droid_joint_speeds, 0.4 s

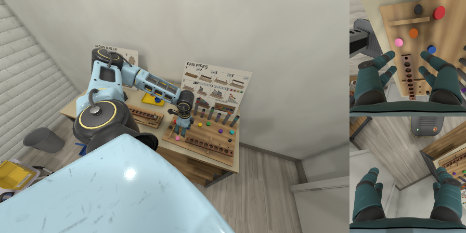R joints -13 123 35 120 127 -89 -46, 365 -262 406, 0 0 -100, 0 100 0, 112, tips 19 -66 131, 19 66 131, -19 66 131, -19 -66 131. L joints 91 79 -120 128 -108 66 75, 342 294 102, 1 -3 -100, 92 39 0, 50, tips 19 33 131, 19 -33 131, -19 -33 131, -19 33 131. Torso joints 731. Base. Head 52 53. Camera 98 59 663, 37 48 -80, 79 -61 0

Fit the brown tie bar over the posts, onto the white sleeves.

[0.01, 0.00, 0.00, 0.00, 0.00, -0.01, 0.00, 0.00, 0.000, 0.000, 0.000, 0.000, 0.000, 0.000, 0.000, 0.000, 0.000, 0.000, 0.000, 0.000, -0.18, -1.00, 0.10, -0.51, 0.05, -0.18, 0.78, 0.55, 0.000, 0.000, 0.000, 0.000, 0.000, 0.000, 0.000, 0.000, 0.000, 0.000, 0.000, 0.000, -0.002, 0.000, 0.000, 0.000, 0.00, 0.00]
